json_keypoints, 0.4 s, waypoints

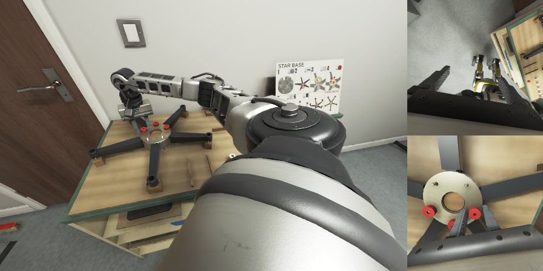R 529 -334 82, 0 0 -100, 54 84 0, 35. L 295 235 485, 0 0 -100, 0 -100 0, 110. Base. Head -60 42. Camera 82 -72 451, 37 -64 -67, -87 -50 0
{"right": {"points": [529.2, -334.2, 202.2, 514.6, -357.0, 82.2, 544.4, -311.0, 82.3]}, "left": {"points": [295.2, 234.7, 605.2, 295.2, 169.6, 485.2, 295.0, 299.6, 485.1]}, "base": [0.0, 0.0, 0.000], "head": [-1.048, 0.732]}

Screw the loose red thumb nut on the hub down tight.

{"right": {"points": [529.1, -334.5, 202.3, 531.0, -361.6, 82.2, 527.6, -306.9, 82.4]}, "left": {"points": [295.5, 234.6, 605.1, 295.5, 169.6, 485.1, 295.3, 299.6, 485.1]}, "base": [0.0, 0.0, 0.001], "head": [-1.046, 0.732]}
